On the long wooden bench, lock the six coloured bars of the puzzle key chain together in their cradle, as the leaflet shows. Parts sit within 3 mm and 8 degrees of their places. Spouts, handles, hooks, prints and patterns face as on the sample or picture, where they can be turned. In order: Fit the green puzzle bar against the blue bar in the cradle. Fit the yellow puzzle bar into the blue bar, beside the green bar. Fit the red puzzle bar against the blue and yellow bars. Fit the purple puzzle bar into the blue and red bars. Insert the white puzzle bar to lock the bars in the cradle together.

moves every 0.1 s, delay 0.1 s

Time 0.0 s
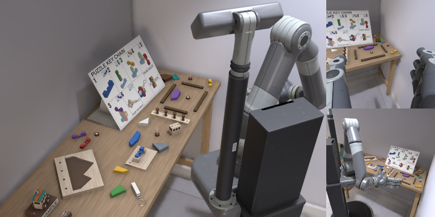C537 R601744615431523569571504570152t500408676i530590678m500590678r470590678e601647537

hold
R500499500
R500495500e500495500
R500489500e500488500
R500484500e501483501
R500480500e500480500
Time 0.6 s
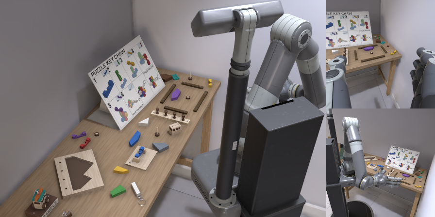C537 R601742615431523569571504570152t500408676i530590678m500590678r470590678e601644537

R500475500e497478498
R500474500e496478497
R500478500e499479498
R500480500e501480500
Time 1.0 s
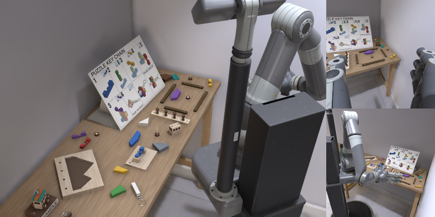C537 R601733615431524569571504570152t500408676i530590678m500590678r470590678e600635536

R500480500e501480501
R499479500e500479500
R500479500e500479500
R500480500e501480501
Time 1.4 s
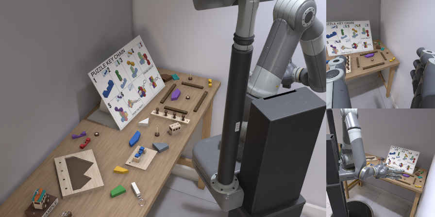C537 R601722615431524569571504570152t500408676i530590678m500590678r470590678e600626536

R500480500e501480501
R500479500e500479500
R500479500e500479500
R500480500e500480500
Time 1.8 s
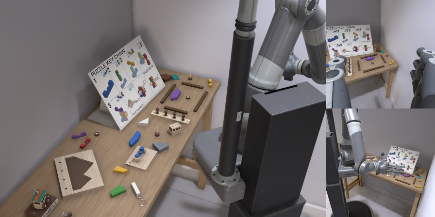C537 R601713615431524569571504570152t500408676i530590678m500590678r470590678e600617536

R500480500e500480500
R500480500e501480501
R500479500e500479500
R500480500e500480500
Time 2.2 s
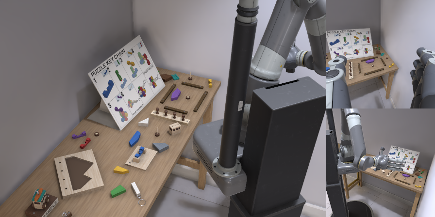C537 R601704615431524569571504570152t500408676i530590678m500590678r470590678e600608536

R500480500e500480500
R500481500e501480501
R500484500e503481503
R500489500e505485504
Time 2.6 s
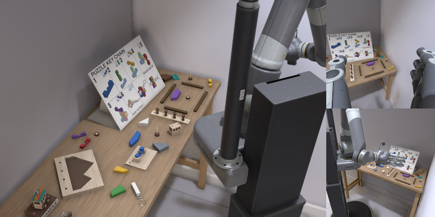C537 R601695615431524569571504570152t500408676i530590678m500590678r470590678e600599536

R500495500e503492502
hold
hold
hold
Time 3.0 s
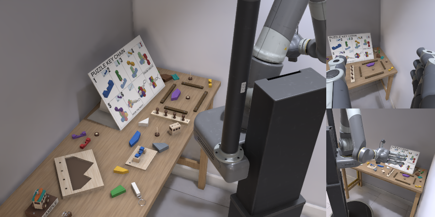C537 R601693615431524569571504570152t500408676i530590678m500590678r470590678e602595537

hold
B501500501
B506500509
B514500522
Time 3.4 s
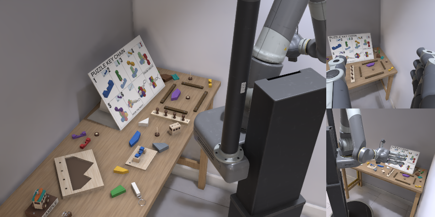C537 R601692615431523569571504570152t500408676i530590678m500590678r470590678e602595537

R498500502 B524501536
B532501549
B539502559
R499500500 B544503567
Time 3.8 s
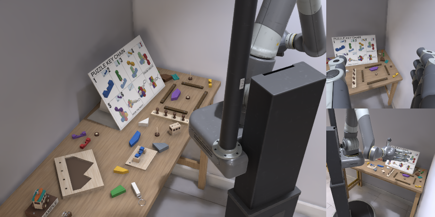C537 R589692623426523563565504575152t500408676i530590678m500590678r470590678e594595548

B547503571
R498500500 B547503570
B546503569
R500499499 B544503565
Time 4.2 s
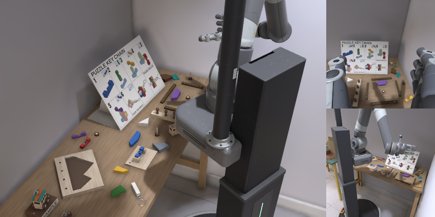C537 R549692641413524544546504589152t500408676i530590678m500590678r470590678e574595567

B539502557
B531502546
R502499499 B523501535
B513501520
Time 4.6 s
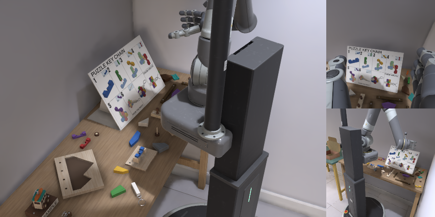C537 R519692648407524529531504595152t500408676i530590678m500590678r470590678e554595580

hold
R503499499
R503499499
hold
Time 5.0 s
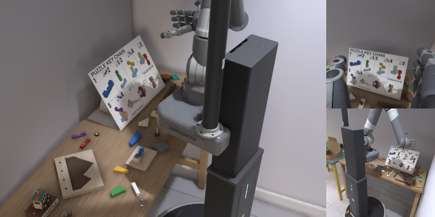C537 R511692649406523525526504596152t500408676i530590678m500590678r470590678e550595582

hold
R500500500
hold
hold
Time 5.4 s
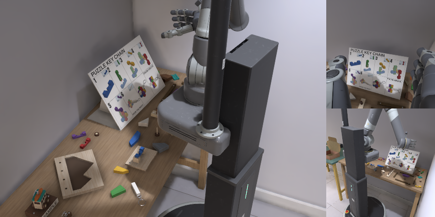C537 R511692649406523525526504596152t500408676i530590678m500590678r470590678e550595582

B500500500
Ri500504499r500504499
Ri500514494r500514494
Ri500522488r500522488
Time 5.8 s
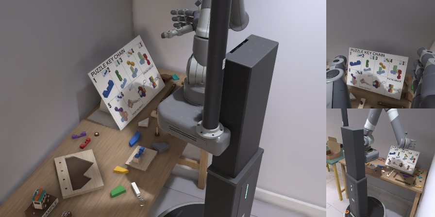C537 R511692649406523525526504596152t500408676i530593678m500590678r470593678e550595582

Ri500522487r500522487
Ri500517489r500517489
Ri500514489r500514489
Ri500509492r500509492
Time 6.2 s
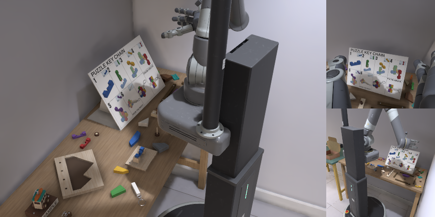C537 R511692649406523525526504596152t500407676i530617664m500590678r470617664e550595582

hold
Rt500502500i500505495m500499500r500505495
R500502502t500510500m500490500
R501504505501500499500t500512500m500488500
R502507510502499497500t500511500m500489500
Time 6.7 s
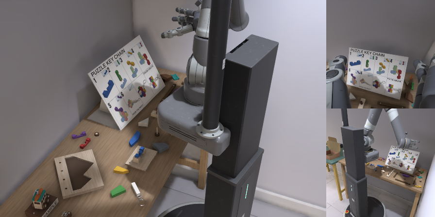C537 R511693649406523525526504596152t500410676i530619662m500587679r470619662e551595583

R504509514504499494500t500509499m500490499
R506510517506498490500t500508499m500489499
R508511519508498486500t500507499m500489499
R507512520510497485500t500506500m500488500
